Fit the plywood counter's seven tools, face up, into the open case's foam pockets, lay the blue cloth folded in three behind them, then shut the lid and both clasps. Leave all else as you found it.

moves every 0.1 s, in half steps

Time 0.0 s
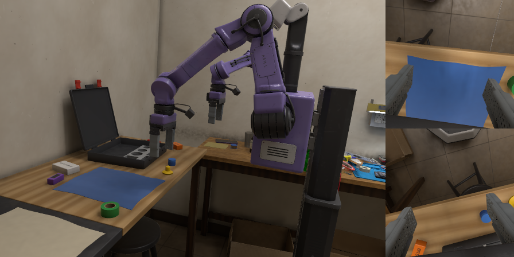C512 R529555554500600500462500407094e589480609 L479571475500600500462500407094e545464467

hold
B500500504
B500500513
B500500526
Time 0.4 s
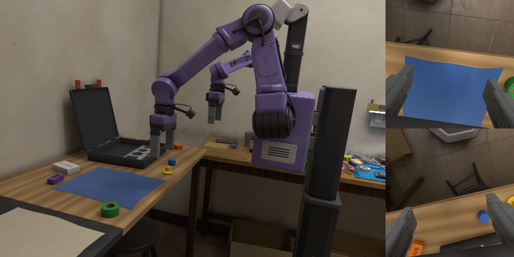C512 R528555553500600500464500407094e587480609 L479571473500600500464500407094e545464466

R499500498 L499500498 B500500539
R499500496 L501500496 B500500550
B500500560
B500500567
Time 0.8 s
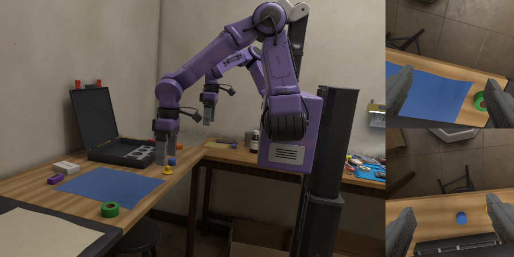C512 R519555540500600500480500402094e572480606 L485571453500600500480500402094e551464459

B500500573
L499500498 B500500576
R499500498 B500500577
B500500575
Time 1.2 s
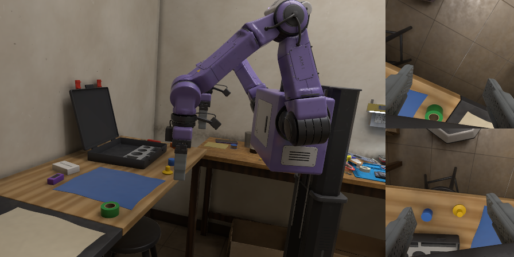C512 R512555521500600500502500400094e548480597 L498571429500600500502500400094e561464449

L502500499 B500500572
B500500566
L501500502 B500500558
B500500548
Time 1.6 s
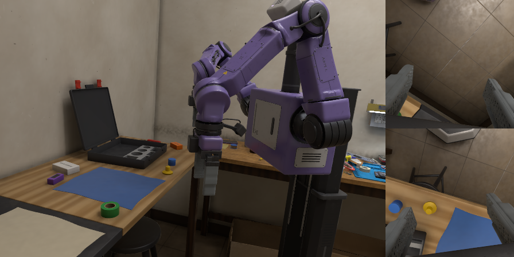C512 R509555504500600500521500402094e530480585 L513571411500600500521500402094e571464442

R501500502 B500500536
B500500524
R499500504 L499498503 B500500511
B503500497
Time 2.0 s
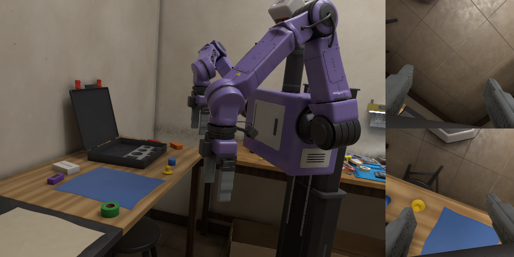C512 R509555499500600500527500404094e523480579 L519571406500600500527500404094e576464440

B508500482
B514500468
R496502501 L494502502 B520499455
R497500503 L495502504 B526499444
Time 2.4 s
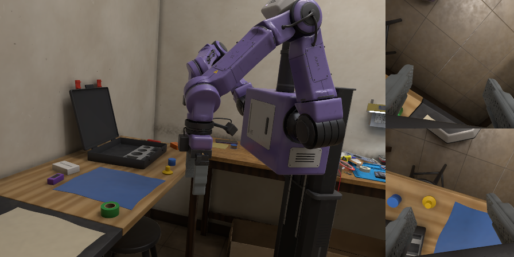C512 R503555507500600500517500401094e525480585 L503571414500600500517500401094e565464441

B531498436
L497500503 B534498429
B535498425
B535498425
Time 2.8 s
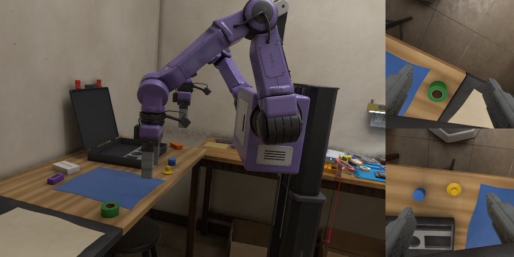C512 R493555525500600500495500400094e530480596 L472571434500600500496500400094e540464447

B534498427
B532498432
B528498440
R502500499 B524499450
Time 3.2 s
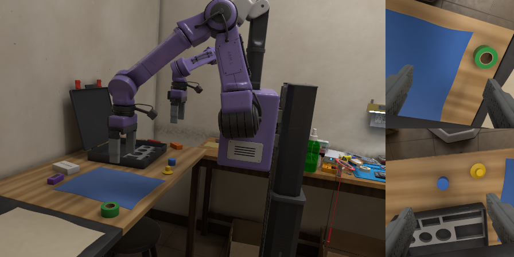C512 R487555543500600500476500403094e538480605 L449571458500600500476500403094e518464458

B518499462
B512499475
L503498497 B505499489
R501498496 L505498494
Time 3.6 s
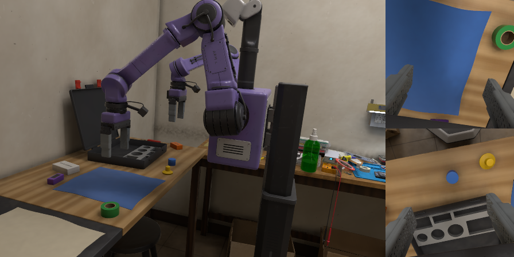C512 R486555549500600500470500405094e542480609 L442571466500600500470500405094e509464463

R501498496
hold
hold
hold
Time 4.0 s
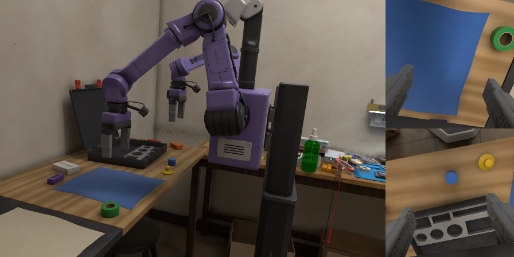C512 R486555549500600500470500405094e541480608 L443571465500600500470500405094e509464463

hold
R502500499
hold
hold
hold
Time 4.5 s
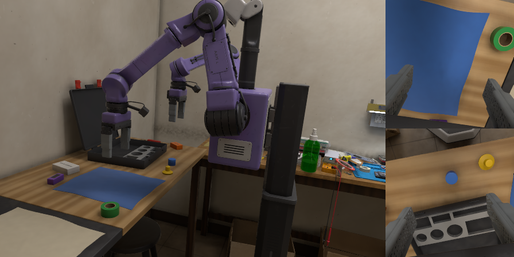C512 R486555549500600500470500405094e541480608 L443571465500600500470500405094e509464463

R501508523500506500474 B500500500
R501518550500512500500
R500532588500524500500
R499544618500530500500e548548560
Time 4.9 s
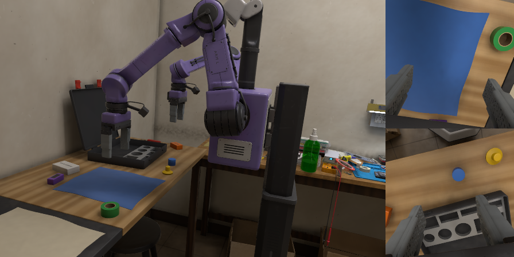C512 R486558556500600500463500407068e545483612 L443571465500600500470500405094e509464463

R498552637500536500500e556560566
R500554642500536500500e559568563
R501554644502538499500e558568553
R500554642502538499500e554568546
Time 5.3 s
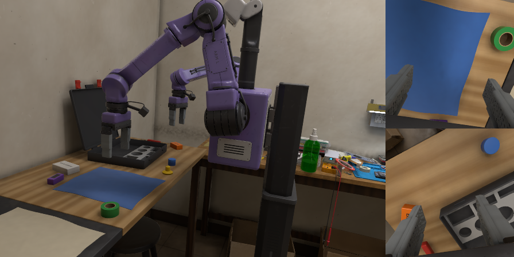C512 R485568581500600499444499417068e556494624 L443571466500600500470500405094e509464463

R500556642502538499500e547568538
R500560640502536499500e541566531
R499568630504534499500e531562526
R500570613504530499500
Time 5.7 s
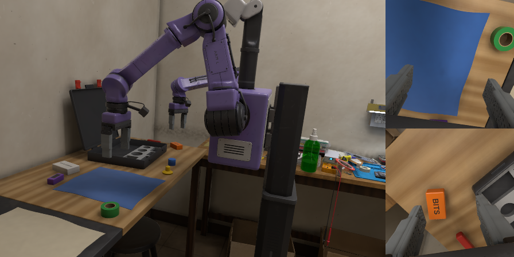C512 R485578606500600499426499432068e563507631 L443571465500600500470500405094e510464463

R500564580504522501500
R500550546503512501500
R500530519
R500512506
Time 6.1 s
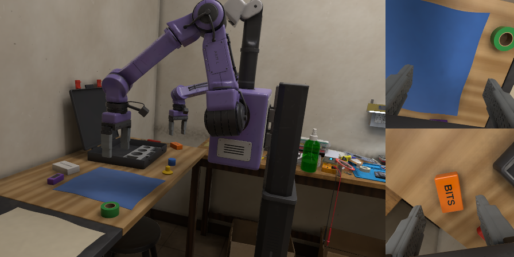C512 R485588617500600499420500440068e564512632 L443571465500600500470500405094e510464463

hold
hold
R500524500
R500548500
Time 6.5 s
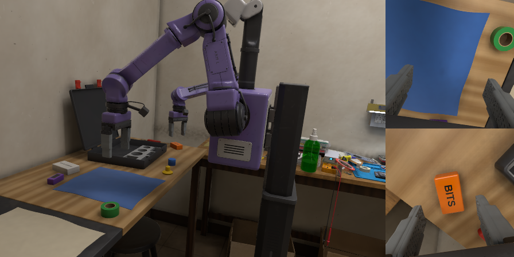C512 R484589617500600500420500440068e564512633 L443571465500600500470500405094e510464463

R500566500
R500564500e480514504
R500552500e482514503
R500538500e490510503
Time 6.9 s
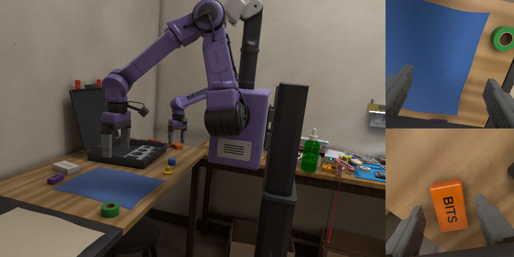C512 R485602617500600500420500440068e560514633 L443571465500600500470500405094e510464463

R500522500e492504500
Re498502501
hold
hold
R499498498500500500460
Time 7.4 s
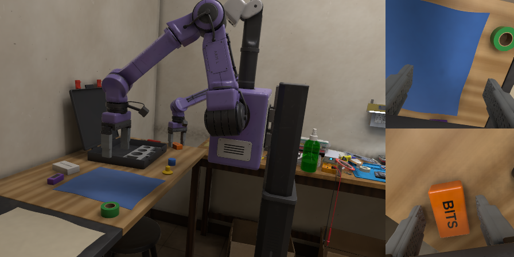C512 R485604617500600500420500440068e560515633 L443571465500600500470500405094e509464463

R499498498500502500460
R500498500500500500460
R500500500500500500461
R500496500
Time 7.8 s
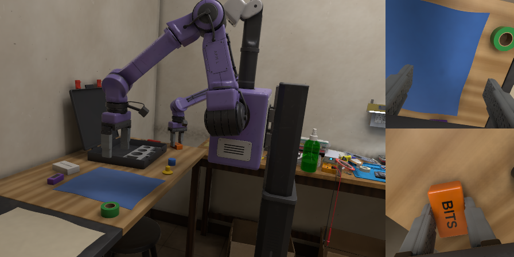C512 R484604617500600500420500440039e560514633 L443571465500600500470500405094e509464463

R500478500
R497452497500502500500
R485420484500516500500e501470491
R470402465502532499500e480446481
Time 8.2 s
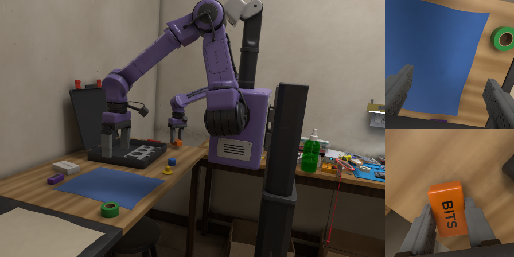C512 R484596616499600500418499442039e561512633 L443571466500600500470500405094e509464463

R449414445502552499500e444426469
R433442427499568498500
R424472417498578501500
R423492413498580501500
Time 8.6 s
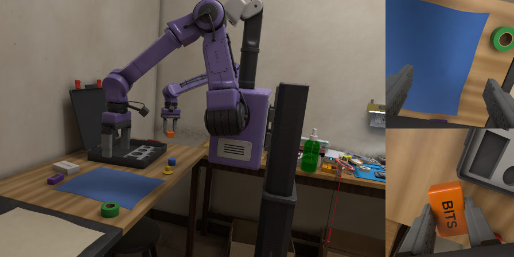C512 R473584605501600501403501478039e548498625 L443571465500600500470500405094e510464463

R426512418499576503500e399458439
R436528428499566503500e408478445
R455538449499546503500e432496463
R475540472501526502500e456506478
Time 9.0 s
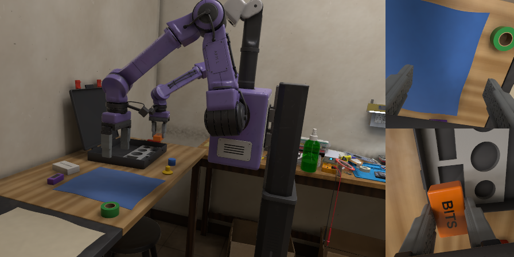C512 R462588591501600501402501519039e531492614 L443571465500600500470500405094e509464463

R491528490499512503500e479508494
R497514499e494506500
hold
hold
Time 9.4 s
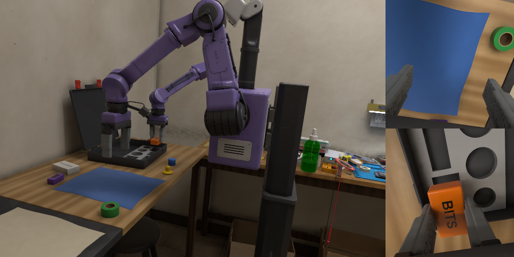C512 R460592590500600500403500524039e528493613 L443571465500600500470500405094e509464463

hold
R500516500
R500532500
R500544500
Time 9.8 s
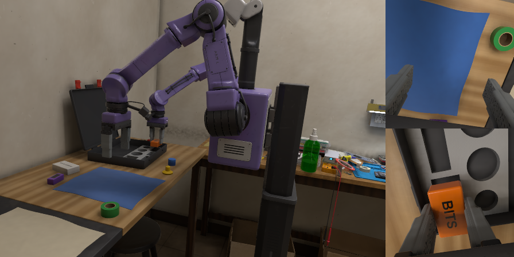C512 R460595590500600500403500524039e527494613 L443571465500600500470500405094e510464463

R500542500
R500532500
R502524499e490514503
R500516500e495512506
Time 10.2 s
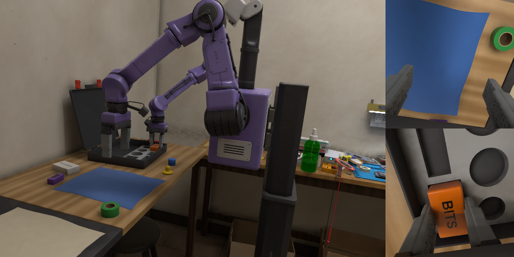C512 R460601590500600500403500524039e524496613 L443571465500600500470500405094e510464463

R500512500
hold
hold
hold
hold
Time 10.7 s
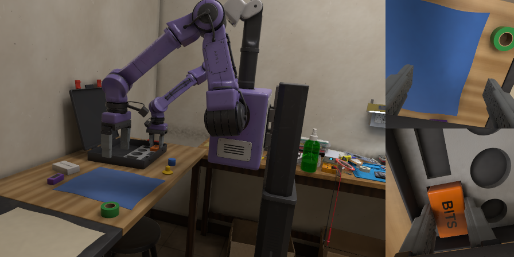C512 R460602590500600500403500524039e524498614 L443571465500600500470500405094e509464463

L497502505499506498500
L493506517499518496500
L482512535498538492500e460508493
L471518555496558489500e437516486
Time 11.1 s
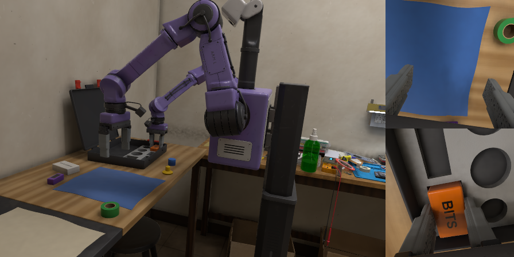C512 R460602590500600500403500524039e524498614 L441572469503600499456500410094e506465463

L460526573498576486500e414526481
R500500500 L448530589502588485500e399540479
L437530599507596487500e387554474
L423530602510600491500e382568470
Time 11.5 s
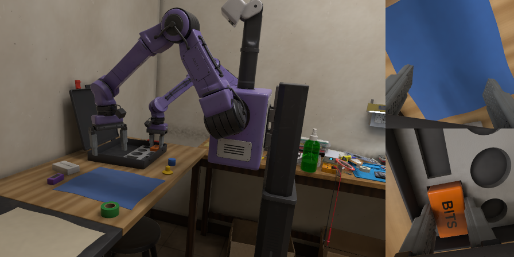C512 R460602590500600500403500524039e524498614 L431577485511599495415507447094e489472459

L407526592514596498500e382582463
L393524573518586503500e389594459
L380522544517574507500e400602456
L371524511514558510500e414606453
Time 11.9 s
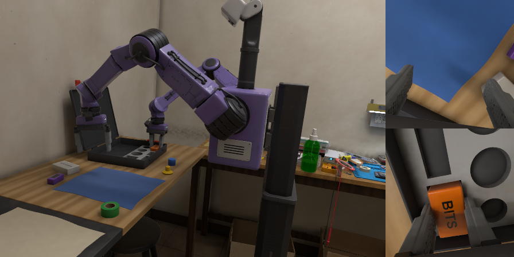C512 R460602590500600500403500524039e524498614 L412581497509600499400509498094e469488452

L371528475510544513500e431602454
L379530448506530513500e447596456
L397530431502520512500e462582459
L419528427499512509500e475566466
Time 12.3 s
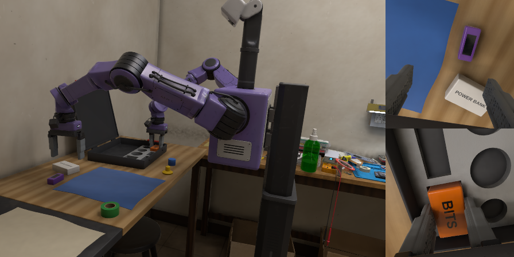C512 R460602590500600500403500524039e524497614 L391587488503600501402502517094e458506445

L446522439498506507500e483546474
L469514461
hold
L496500495499500503500
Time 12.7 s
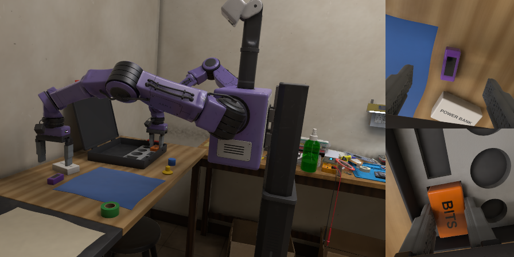C512 R460602590500600500403500524039e524498614 L386589482501600500402501519094e456512441

hold
hold
R500500500500500500510 L501512502500500500460
R500496500500500500508 L501524502
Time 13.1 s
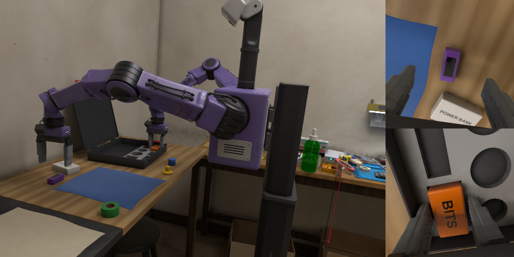C512 R460602590500600500403500524049e524498614 L386590482500600500402500519073e456512441

R500482500 L501542502
R502460499500498500500 L500550500
R513430500502492499500e539470505 L500554500501500502500
R529406499502484499500e562464510 L500550500
